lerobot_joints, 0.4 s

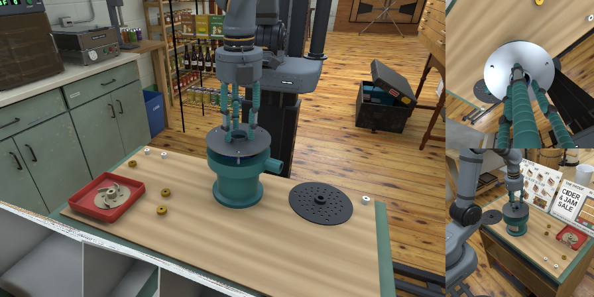R joints -14 10 17 116 -14 55 -11, 523 58 1019, 0 0 -100, 1 -100 0, 50. Torso joints 806. Base. Camera 1078 255 1334, -78 -34 -52, -38 92 -2
{"j1.pos": -13.7, "j2.pos": 10.1, "j3.pos": 16.9, "j4.pos": 116.3, "j5.pos": -14.1, "j6.pos": 54.7, "j7.pos": -11.5, "grip.pos": 39, "t1.pos": 806.3, "forward.pos": 0.0, "left.pos": 0.0, "turn_left.pos": 0.0}

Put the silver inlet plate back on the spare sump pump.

{"j1.pos": -13.9, "j2.pos": 10.3, "j3.pos": 18.3, "j4.pos": 117.4, "j5.pos": -13.3, "j6.pos": 51.8, "j7.pos": -10.7, "grip.pos": 32, "t1.pos": 806.4, "forward.pos": 0.1, "left.pos": 0.0, "turn_left.pos": 0.0}
